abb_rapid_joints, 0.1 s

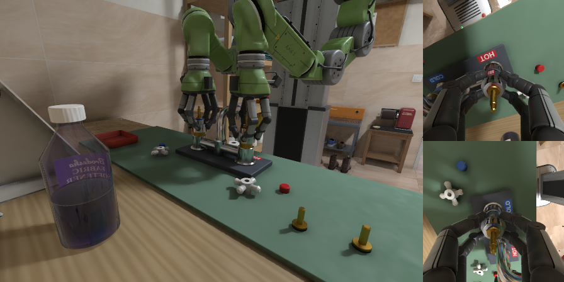R joints -17 -14 72 50 127 139 -25, 489 -75 96, 0 0 -100, -98 19 0, 21, tips 19 -18 145, 18 19 145, -18 17 145, -18 -18 145. L joints -15 -7 55 67 117 152 17, 491 84 97, 0 0 -100, 42 91 0, 20, tips 20 17 145, 18 -19 145, -18 -18 145, -18 18 145. Torso joints 821. Base. Camera 911 328 228, -73 -62 -30, -65 76 0
T_ROB_R: MoveAbsJ [-16.8,-13.6,72.2,49.7,126.9,138.7,-25.4], vmax, fine, tool0;
T_ROB_R: g_MoveTo 21.0;
T_ROB_R: Set_thumb [19.3,-18.1,144.9];
T_ROB_R: Set_index [18.4,18.9,145.2];
T_ROB_R: Set_middle [-18.4,17.4,145.2];
T_ROB_R: Set_ring [-18.4,-17.7,145.1];
T_ROB_L: MoveAbsJ [-15.5,-6.8,54.8,66.7,116.8,151.7,17.2], vmax, fine, tool0;
T_ROB_L: g_MoveTo 19.9;
T_ROB_L: Set_thumb [19.7,17.4,144.9];
T_ROB_L: Set_index [18.4,-18.5,145.2];
T_ROB_L: Set_middle [-18.4,-17.8,145.1];
T_ROB_L: Set_ring [-18.4,18.0,145.0];
Set_torso [821.3];
Set_base [0.0,0.0,0.0];

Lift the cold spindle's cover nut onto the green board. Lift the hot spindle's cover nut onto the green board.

T_ROB_R: MoveAbsJ [-16.7,-13.9,72.8,49.0,127.2,138.3,-54.7], vmax, fine, tool0;
T_ROB_R: g_MoveTo 6.3;
T_ROB_R: Set_thumb [18.1,4.1,134.4];
T_ROB_R: Set_index [19.4,-15.9,126.2];
T_ROB_R: Set_middle [-17.4,-15.6,128.1];
T_ROB_R: Set_ring [-17.4,15.0,127.2];
T_ROB_L: MoveAbsJ [-15.6,-6.6,53.7,67.7,116.4,152.2,46.3], vmax, fine, tool0;
T_ROB_L: g_MoveTo 5.1;
T_ROB_L: Set_thumb [18.5,-4.7,134.0];
T_ROB_L: Set_index [19.4,15.4,127.2];
T_ROB_L: Set_middle [-17.4,16.0,126.2];
T_ROB_L: Set_ring [-17.4,-15.8,127.1];
Set_torso [823.5];
Set_base [0.1,-0.1,0.0];
